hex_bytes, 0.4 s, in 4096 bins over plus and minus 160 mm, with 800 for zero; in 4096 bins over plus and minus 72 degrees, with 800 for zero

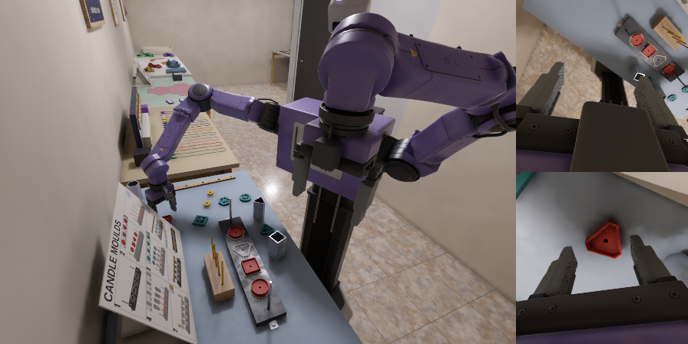R -349 670 772, 0 100 0, -63 0 -78, 70. L 118 248 325, 0 100 0, -75 0 66, 94. Base. Camera 718, 1 52 85, 100 -3 0

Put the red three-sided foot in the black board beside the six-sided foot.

7F380A9137F58077F0423800800800800800800000800800800
